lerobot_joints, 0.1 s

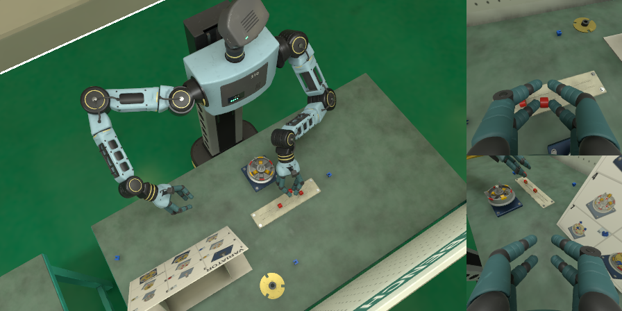R joints 64 123 -89 120 149 -50 0, 333 -387 139, 44 62 -64, 82 -58 0, 20, tips 19 -18 132, 19 18 131, -19 18 131, -19 -18 131. L joints 38 17 -61 115 9 -89 140, 489 -20 95, 66 -19 -73, -29 -96 -1, 7, tips 18 12 131, 19 -11 130, -19 -14 131, -19 14 131. Torso joints 684. Base. Camera 760 -418 1463, -35 19 -92, 52 85 -2
{"right_j1.pos": 64.3, "right_j2.pos": 122.8, "right_j3.pos": -88.5, "right_j4.pos": 120.5, "right_j5.pos": 148.9, "right_j6.pos": -49.8, "right_j7.pos": 0.0, "right_grip.pos": 18, "right_thumb_x.pos": 18.6, "right_thumb_y.pos": -18.1, "right_thumb_z.pos": 131.6, "right_index_x.pos": 18.6, "right_index_y.pos": 18.2, "right_index_z.pos": 131.4, "right_middle_x.pos": -18.6, "right_middle_y.pos": 18.4, "right_middle_z.pos": 131.1, "right_ring_x.pos": -18.6, "right_ring_y.pos": -18.3, "right_ring_z.pos": 131.4, "left_j1.pos": 38.0, "left_j2.pos": 16.9, "left_j3.pos": -60.6, "left_j4.pos": 115.0, "left_j5.pos": 9.5, "left_j6.pos": -88.6, "left_j7.pos": 140.1, "left_grip.pos": 6, "left_thumb_x.pos": 18.4, "left_thumb_y.pos": 12.2, "left_thumb_z.pos": 130.6, "left_index_x.pos": 18.6, "left_index_y.pos": -10.7, "left_index_z.pos": 130.5, "left_middle_x.pos": -18.6, "left_middle_y.pos": -14.0, "left_middle_z.pos": 131.3, "left_ring_x.pos": -18.6, "left_ring_y.pos": 14.4, "left_ring_z.pos": 131.4, "t1.pos": 684.5, "forward.pos": 0.0, "left.pos": 0.0, "turn_left.pos": 0.0}

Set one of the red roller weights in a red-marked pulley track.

{"right_j1.pos": 64.2, "right_j2.pos": 122.8, "right_j3.pos": -88.4, "right_j4.pos": 120.5, "right_j5.pos": 148.9, "right_j6.pos": -49.8, "right_j7.pos": 0.1, "right_grip.pos": 18, "right_thumb_x.pos": 18.6, "right_thumb_y.pos": -18.2, "right_thumb_z.pos": 131.5, "right_index_x.pos": 18.6, "right_index_y.pos": 18.3, "right_index_z.pos": 131.3, "right_middle_x.pos": -18.6, "right_middle_y.pos": 18.5, "right_middle_z.pos": 131.1, "right_ring_x.pos": -18.6, "right_ring_y.pos": -18.4, "right_ring_z.pos": 131.4, "left_j1.pos": 43.4, "left_j2.pos": 20.6, "left_j3.pos": -55.1, "left_j4.pos": 121.1, "left_j5.pos": 29.9, "left_j6.pos": -87.9, "left_j7.pos": 123.5, "left_grip.pos": 10, "left_thumb_x.pos": 18.4, "left_thumb_y.pos": 13.6, "left_thumb_z.pos": 131.1, "left_index_x.pos": 18.6, "left_index_y.pos": -13.7, "left_index_z.pos": 131.6, "left_middle_x.pos": -18.6, "left_middle_y.pos": -13.3, "left_middle_z.pos": 131.2, "left_ring_x.pos": -18.6, "left_ring_y.pos": 13.3, "left_ring_z.pos": 131.3, "t1.pos": 684.1, "forward.pos": -0.1, "left.pos": 0.0, "turn_left.pos": 0.0}
